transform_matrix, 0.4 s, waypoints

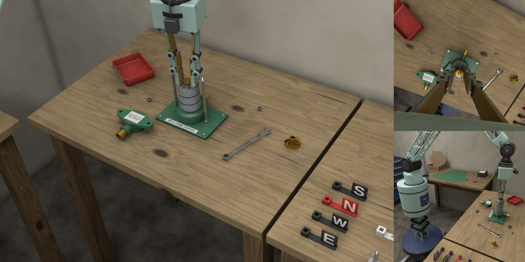R 859 10 152, 0 0 -100, 26 -97 0, 31. Camera -50 -753 997, 58 48 -66, 58 -81 -8
matrix: 0.966 0.258 0.003 0.859 0.258 -0.966 -0.004 0.010 0.001 0.005 -1.000 0.152; gripper: 0.031

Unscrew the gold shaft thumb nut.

matrix: 0.966 0.260 0.003 0.860 0.260 -0.965 -0.003 0.010 0.002 0.004 -1.000 0.152; gripper: 0.015
